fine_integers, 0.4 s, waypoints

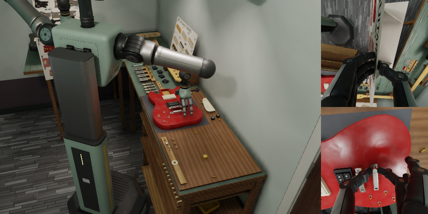R 351 -433 87, -5 -5 -100, -82 -58 7, 8, tips 0 -13 144, 23 78 145, 0 13 146, -23 78 145. L 434 413 402, 5 5 -100, 72 69 8, 0, tips 0 9 144, 23 -6 146, 0 -6 146, -23 -6 146. Base. Camera -1059 -747 1122, 77 26 -59, 33 -94 2
35125,-43327,8651,27320,-14148,-315,833,0,-1279,14439,2303,7767,14485,0,1324,14587,-2303,7844,14474,43363,41310,40165,12109,28638,1075,0,0,912,14381,2303,-606,14575,0,-613,14574,-2303,-599,14559,0,0,0

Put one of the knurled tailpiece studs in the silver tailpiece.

35181,-43300,8069,27327,-14143,-308,0,0,-195,13927,2303,7831,14513,0,-456,13813,-2303,7937,14448,43346,41307,40258,12101,28619,1097,0,0,-1273,13093,2303,847,13823,0,784,13876,-2303,806,13855,-12,4,-1
